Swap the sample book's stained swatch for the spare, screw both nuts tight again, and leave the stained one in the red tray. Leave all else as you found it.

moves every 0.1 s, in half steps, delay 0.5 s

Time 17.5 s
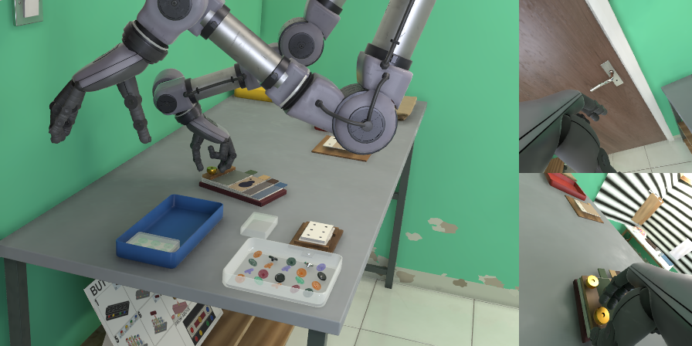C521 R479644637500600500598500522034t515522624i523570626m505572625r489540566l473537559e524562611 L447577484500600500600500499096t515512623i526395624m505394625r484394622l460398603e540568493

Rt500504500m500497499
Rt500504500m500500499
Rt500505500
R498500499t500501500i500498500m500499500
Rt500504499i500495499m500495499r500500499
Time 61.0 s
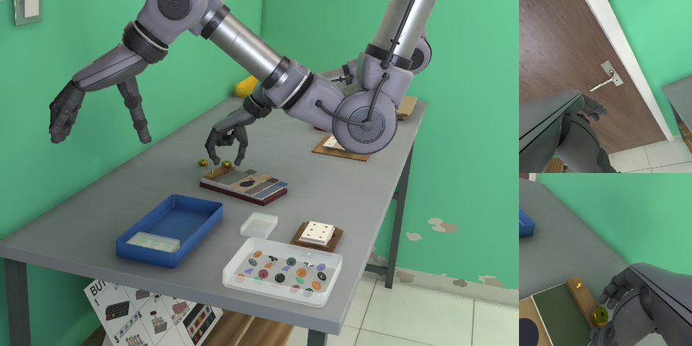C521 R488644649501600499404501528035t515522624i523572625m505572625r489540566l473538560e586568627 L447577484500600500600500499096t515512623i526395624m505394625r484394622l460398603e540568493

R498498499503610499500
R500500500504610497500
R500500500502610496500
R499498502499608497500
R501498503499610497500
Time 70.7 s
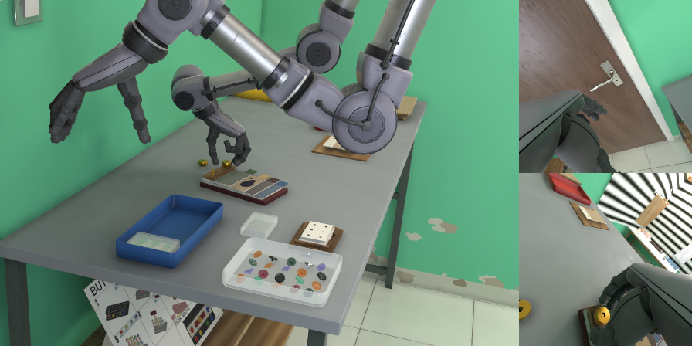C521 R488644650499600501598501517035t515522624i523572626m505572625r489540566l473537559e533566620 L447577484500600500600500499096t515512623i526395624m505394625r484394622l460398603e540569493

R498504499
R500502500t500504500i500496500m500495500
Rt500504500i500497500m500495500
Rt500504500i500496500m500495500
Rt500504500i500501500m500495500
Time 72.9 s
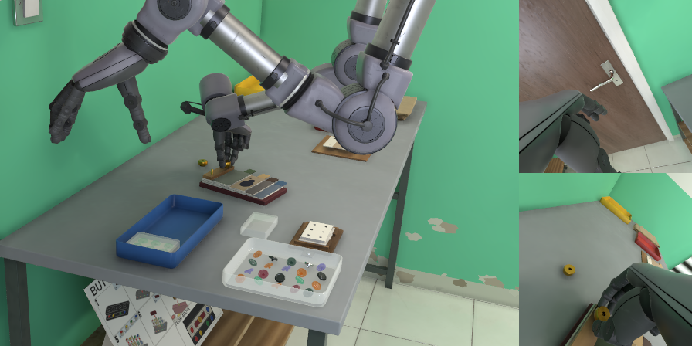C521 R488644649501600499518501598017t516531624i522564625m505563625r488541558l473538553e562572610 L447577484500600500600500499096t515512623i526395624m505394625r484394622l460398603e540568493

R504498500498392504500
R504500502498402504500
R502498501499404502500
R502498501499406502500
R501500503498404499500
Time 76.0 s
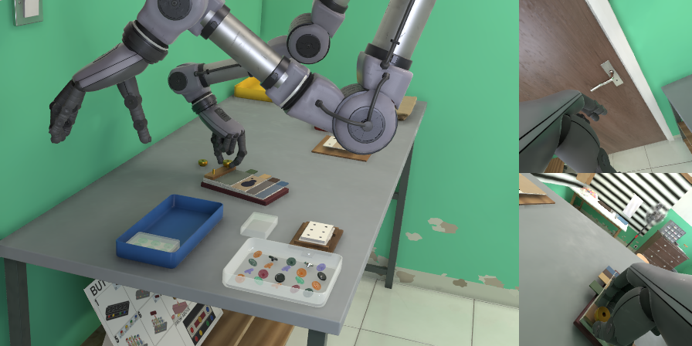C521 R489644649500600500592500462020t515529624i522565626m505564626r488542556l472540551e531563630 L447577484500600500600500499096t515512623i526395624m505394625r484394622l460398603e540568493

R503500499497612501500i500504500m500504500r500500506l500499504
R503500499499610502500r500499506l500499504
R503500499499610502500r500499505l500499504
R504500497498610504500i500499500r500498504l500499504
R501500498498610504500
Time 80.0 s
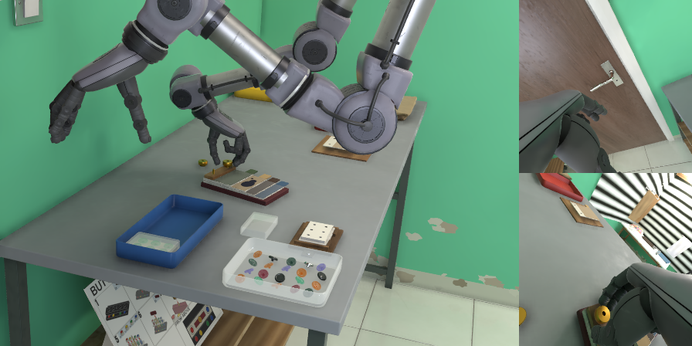C521 R488644649500600499599500516027t515526624i522568625m505568625r489540566l473538559e533565620 L447577484500600500600500499096t515512623i526395624m505394625r484394622l460398603e540568493

Rt501504499i500496499m500497499
Rt501509497i499492498m500493497r500500498l500500498
Ri499493498r500500497
Rt501509498l500500497
R498500499502480501500t501509498r500500497
R498500499502436501500r500500497l500500498
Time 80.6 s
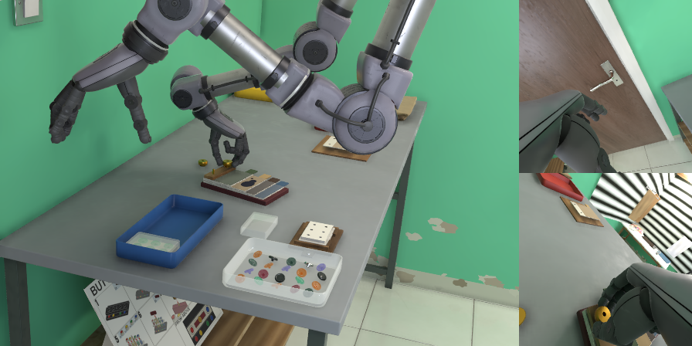C521 R488644649500600499599500516019t515530624i522565625m505564626r489540566l473538559e533565620 L447577484500600500600500499096t515512623i526395624m505394625r484394622l460398603e540568493

R501500498500402500500t501511497i500494499m500494498l500500498
R501500498500388500500t500512497r500500497l500500498
R501500498502386501500t500514496i499493498m500493498l500500498
R501500498502386501500r500501497l500501498
R503500499502384501500l500501498
R503500499502384501500
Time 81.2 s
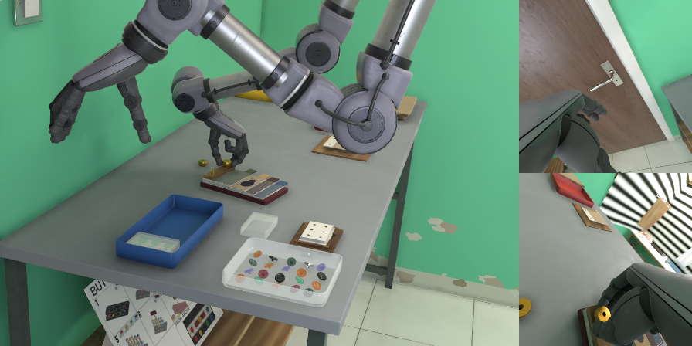C521 R488644649500600500590501544018t515530624i522564625m505563625r489540561l473538556e540568615 L447577484500600500600500499096t515512623i526395624m505394625r484394622l460398603e540568493

R503500499501384503500r500501499l500501498
R503500499499386502500
R503500499499386502500
R503500499499384502500t500513496r500501499l500501499
R503500499499392502500
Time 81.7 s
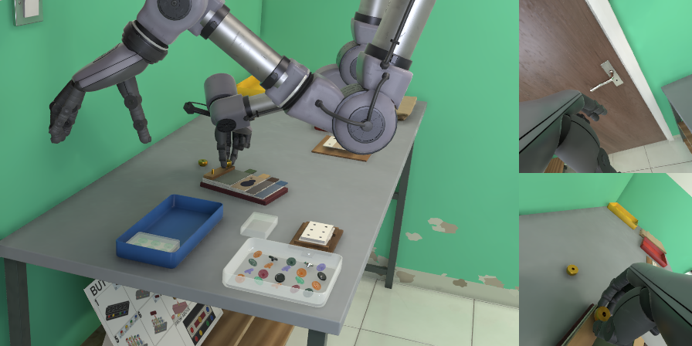C521 R488644649500600500509500600017t515531624i522563625m505562625r488541557l473539553e565572610 L447577484500600500600500499096t515512623i526395624m505394625r484394622l460398603e540568493

R502500501499398502500
R502500501499402502500
R502500501499404502500
R504500502497406501500
R504500502498402499500
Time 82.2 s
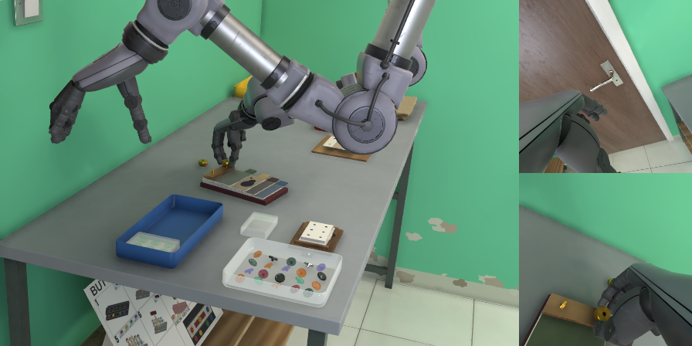C521 R488644649501600500419501559017t515531624i522563625m505563625r488542556l472540551e585569623 L447577484500600500600500499096t515512623i526395624m505394625r484394622l460398603e540568493

R502500501498396499500
R502500501496392498500
R502498501496390498500
R501498503496384498500
R501500503496384498500
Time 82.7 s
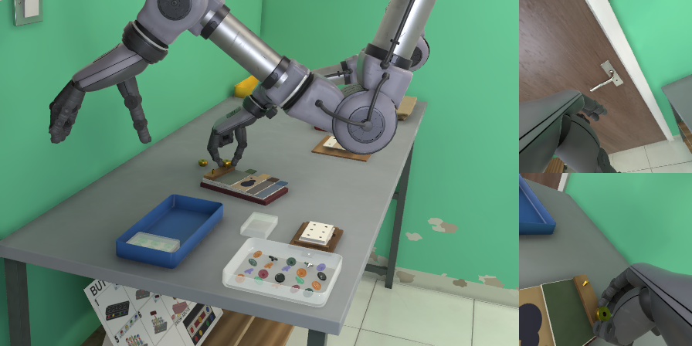C521 R489644649500600501403500476017t515531624i522563625m505563625r488542556l472540550e583563643 L447577484500600500600500499096t515512623i526395624m505394625r484394622l460398603e540568493

R502498501498384499500
R500498500499388497500
R500500500500386496500
R498498499502388496500
R500498500501386498500
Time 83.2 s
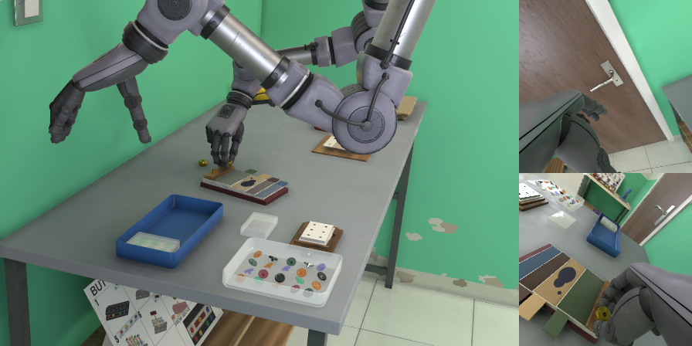C521 R489644649499600501468501405017t514531624i522563625m505563625r488542556l472540550e560562651 L447577484500600500600500499096t515512623i526395624m505394625r484394622l460398603e540569493

R500498500501386498500
R498498499502412496500
R498498499502454496500
hold
hold
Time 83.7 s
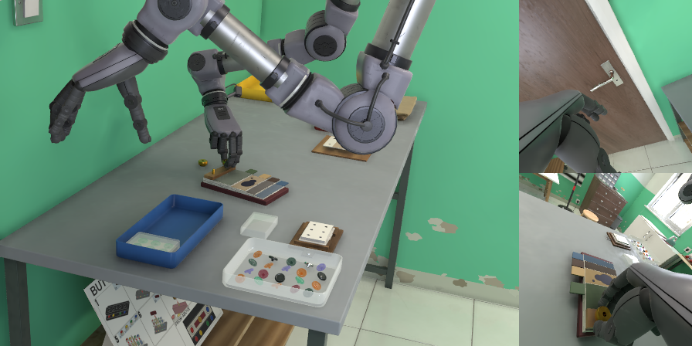C521 R489644650498600500565501424017t514531624i522563625m505563625r488542556l472540550e535563636 L447577484500600500600500499096t515512623i526395624m505394625r484394622l460398603e540569493

hold
Rt501512496r500501500
Rt501506499i500497500m500497499
R500498500500504500500t500499500i500501500m500500501r500499500
R500498500500518500500m500501500r500499500
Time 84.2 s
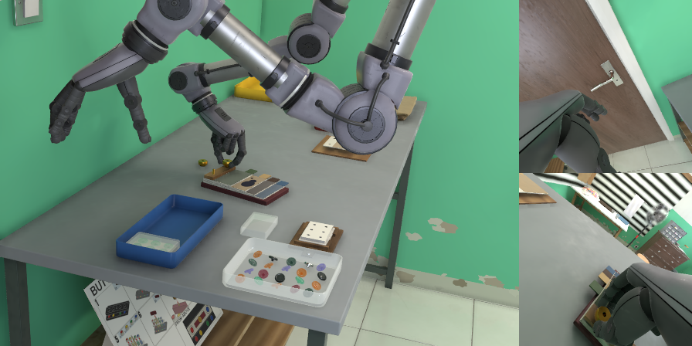C521 R489644650500600500594500465017t514531624i522563625m505563626r488542556l472540550e531563629 L447577484500600500600500499096t515512623i526395624m505394625r484394622l460398603e540568493

R500500500500536500500
R500500500500566500500t500500499i500501500m500501499
R502500501500594500500t500499500i500502500m500502500
R504500502499608502500t500495500i500505500m500506500r500500501l500500501
R503500499499610502500t501493501i501508500m500508500r500499505l500499504
R503500499497610501500t501494500i501506500m500506499r500499506l501497505
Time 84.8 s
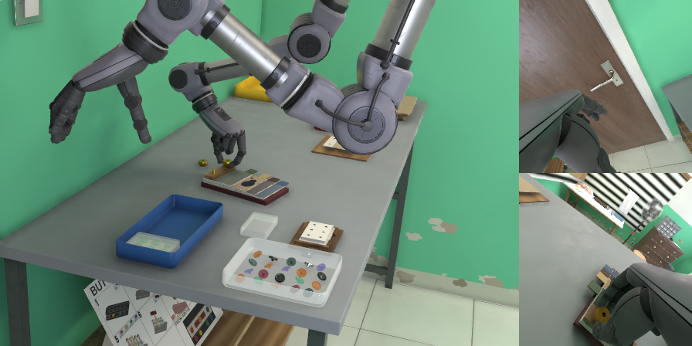C521 R489644650500600500588500453021t514529624i522565625m505564626r488542556l472540550e531563631 L447577484500600500600500499096t515512623i526395624m505394625r484394622l460398603e540568493

R501500498497610501500i500502500r500499505l501498506
R503500499497612501500t500499500r500499505l500499505
R504500497498610504500r500499504l500500504
R501500498498610504500
R501500498498610504500r500500502
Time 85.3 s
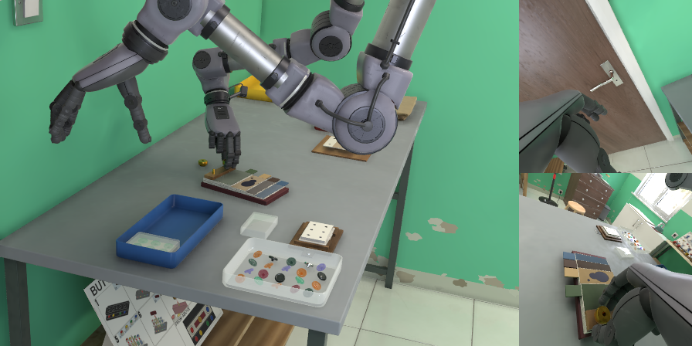C521 R489644650500600501515501401034t515523624i523572625m505572626r488541560l473539554e549563647 L447577484500600500600500499096t515512623i526395624m505394625r484394622l460398603e540568493

R499500497499608502500
R500500496501604503500
R499500497503604504500
R501500498503598504500
R499500497502596501500
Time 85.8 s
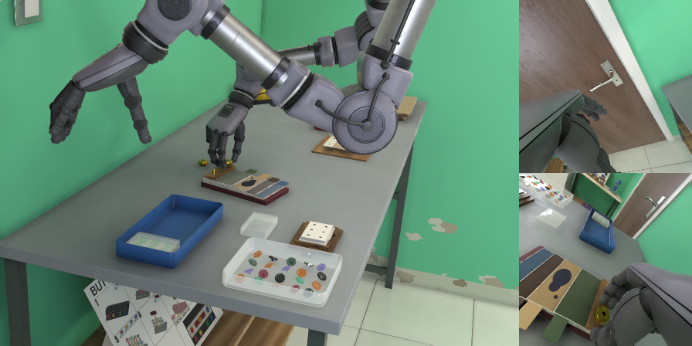C521 R489644650501600500424501435035t515522624i523572625m505572625r489540565l473538559e576561651 L447577484500600500600500499096t515512623i526395624m505394625r484394622l460398603e540568493

R499500497502596501500
R496500498504598502500
R498502499504602500500
R498500499503608499500
R498500499503612499500
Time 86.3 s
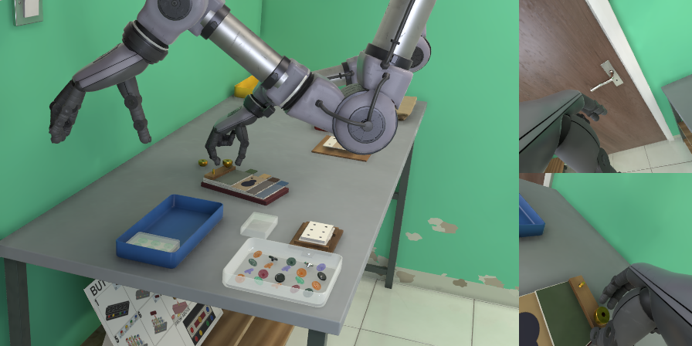C521 R489644649501600498402501520035t515522624i523572625m505572625r489540566l473538559e587567631 L447577484500600500600500499096t515512623i526395624m505394625r484394622l460398603e540568493

R497500501503612499500
R497498501503610499500
R499498502502610496500
R500498500502610496500
R500498500499610497500
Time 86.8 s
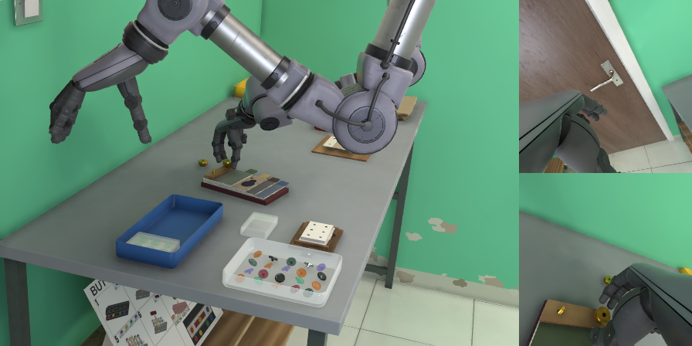C521 R489644649499600498458501591035t515522624i523572625m505572625r489540566l473538559e576571614 L447577484500600500600500499096t515512623i526395624m505394625r484394622l460398603e540569493

R500500500499612497500
R499498502500612496500
R502498501500608496500
R502498501499592497500
R502498501499552497500
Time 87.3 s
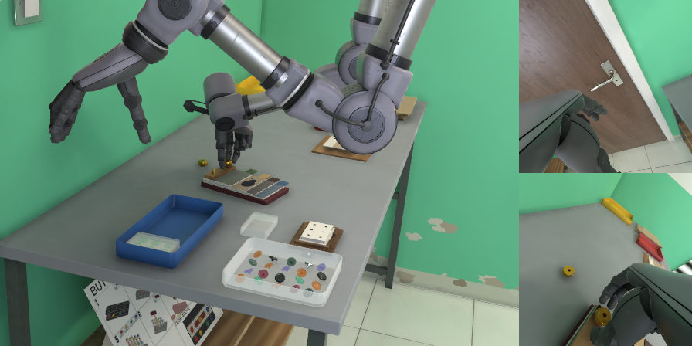C521 R488644649498600499554502584035t515522624i523572625m505572625r489540566l473538559e552571611 L447577484500600500600500499096t515512623i526395624m505394625r484394622l460398603e540569493

hold
hold
hold
R500500500t500503500i500498500m500498500
R500500500498500499500t500505500i500495500m500496500
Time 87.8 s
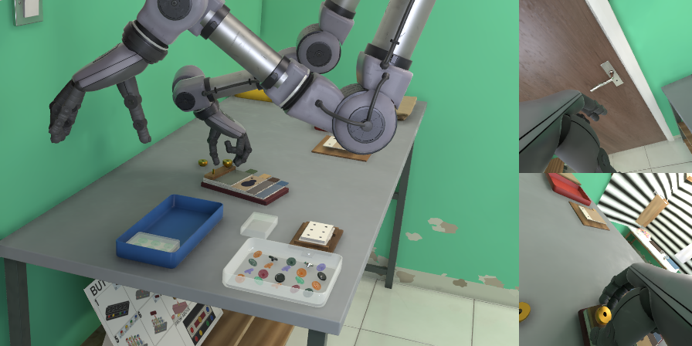C521 R488644650499600501599501517035t515522624i523572625m505572625r489540566l473538559e534566620 L447577484500600500600500499096t515512623i526395624m505394625r484394622l460398603e540568493

Rt500505500
R500500500t500505500i500495500m500496500
Rt500505500i500495500m500496500
Rt500504500i500495500m500496500
Rt500504500i500495500m500496500
Rt500499500i500500499m500496501
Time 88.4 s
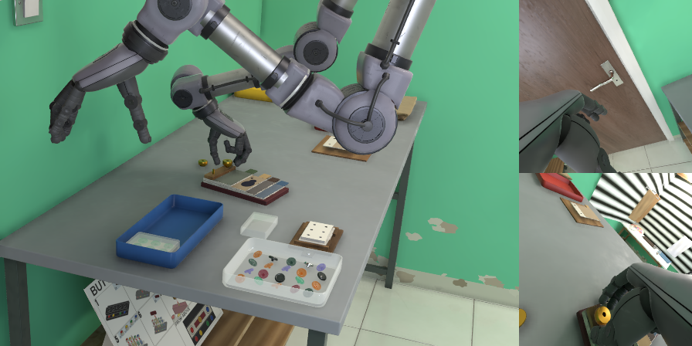C521 R488644650500600500599500516029t515525624i522569625m505570625r489540566l473538559e533565620 L447577484500600500600500499096t515512623i526395624m505394625r484394622l460398603e540568493

Rm500496501
Rt500505498i500496499m500499499
Rt501511497i499493499m500497497r500500498l500500498
R498500499500494500500t501512497m500497497r500500497
R498500499500458500500m500496498l500500497
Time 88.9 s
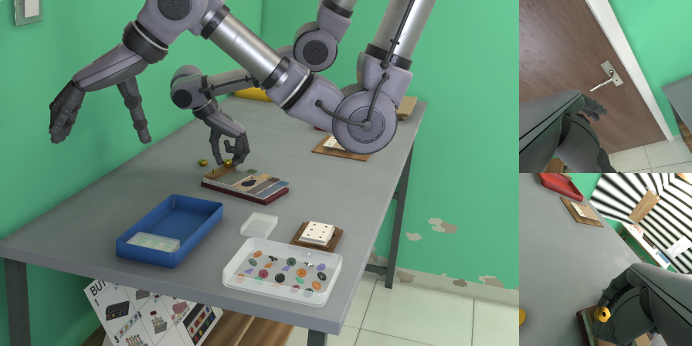C521 R489644650500600500599500516020t515529625i522564626m505564625r489540566l473538559e533565620 L447577484500600500600500499096t515512623i526395624m505394625r484394622l460398603e540568493

R498500499500418500500i499493498m500496499r500500497
R501500498500396500500r500500497l500500498
R501500498502394501500t501512497i499491498l500500498
R501500498501392503500t501514496m500495498r500500497l500500498
R501500498501392503500i499491497l500500498
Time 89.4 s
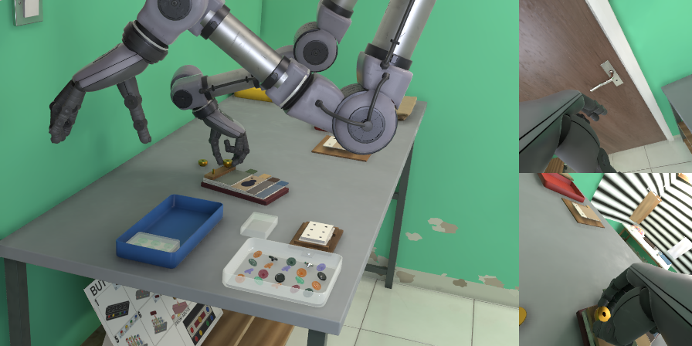C521 R488644650500600499596500527018t515531624i522564626m505563625r489540563l473538557e535566619 L447577484500600500600500499096t515512623i526395624m505394625r484394622l460398603e540568493

R501500498502392501500r500501497l500501498
R501500498502394501500l500501498
R501500498499392502500r500501498l500501498
R501500498499394502500
R501500498499392502500
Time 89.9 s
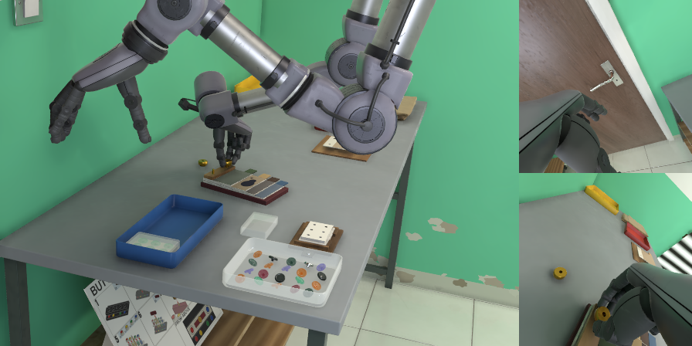C521 R488644649500600499534501594017t515531624i522563626m505563625r489540559l473538554e556572610 L447577484500600500600500499096t515512623i526395624m505394625r484394622l460398603e540568493

R503500499499392502500t501514496r500501499l500501499
R503500499498396504500
R503500499499396502500
R502498501499398502500
R502498501497402501500
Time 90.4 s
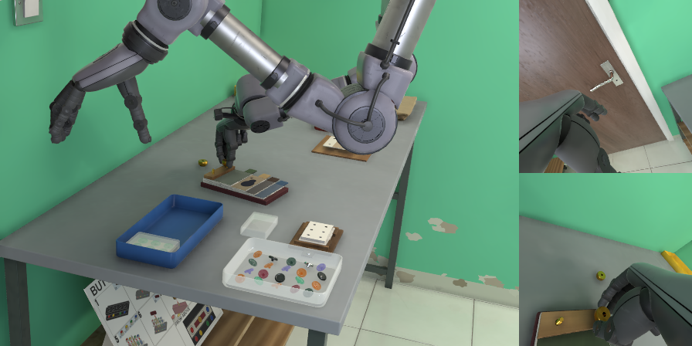C521 R488644649501600500442501581017t515531624i522563625m505563625r488541557l473539552e579571616 L447577484500600500600500499096t515512623i526395624m505394625r484394622l460398603e540568493

R502500501497404501500
R502500501497400501500
R502498501498396499500
R500498500498396499500
R500498500496394500500i499490497m500496499r500501500
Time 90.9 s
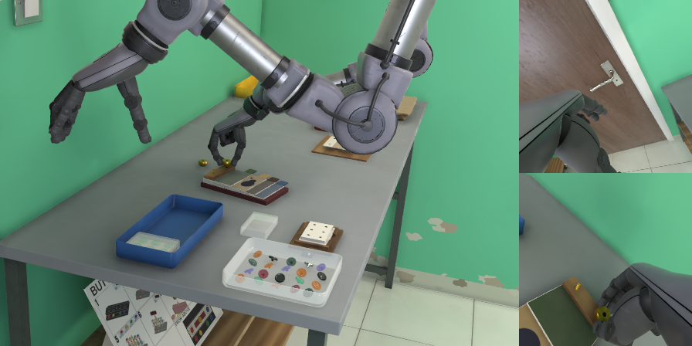C521 R489644649501600501400501503017t515531624i522563625m505563625r488542556l472540551e586566634 L447577484500600500600500499096t515512623i526395624m505394625r484394622l460398603e540568493

R499498502496394500500
R499498502498394499500
R498498499498392499500
R500496500497420496500
R498492499499460497500
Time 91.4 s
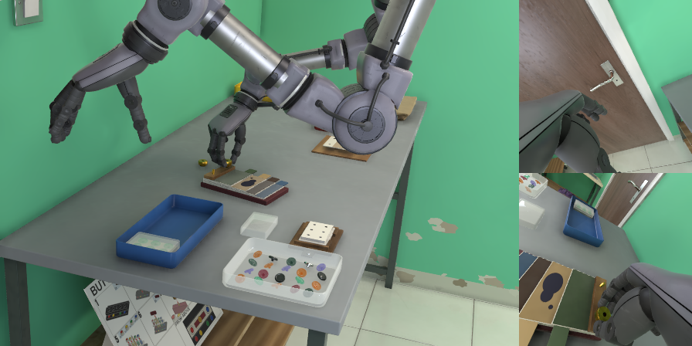C521 R489644649500600501438501422017t514531624i522563625m505563625r488542556l472540551e573561652 L447577484500600500600500499096t515512623i526395624m505394625r484394622l460398603e540569493

R502492501
R502492501
R500494500
hold
hold
